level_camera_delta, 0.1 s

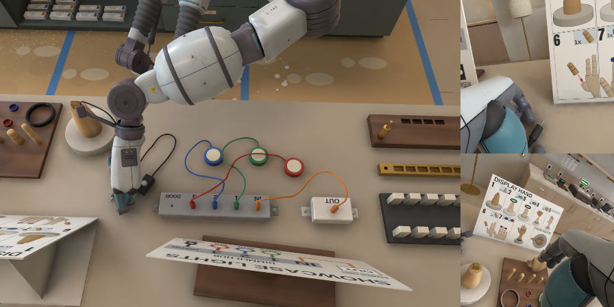R -458 498 628, 0 100 0, -42 0 -91, 119, tips 21 -14 152, 30 130 154, 6 130 155. L -277 821 335, -35 93 -12, -32 1 95, 24, tips 24 -27 133, 25 -89 135, 9 -54 92. Camera 820, 0 88 48, 100 0 0

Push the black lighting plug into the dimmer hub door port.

R500501499500500500500 L500505500500500500497t500497501i500502501m500500500
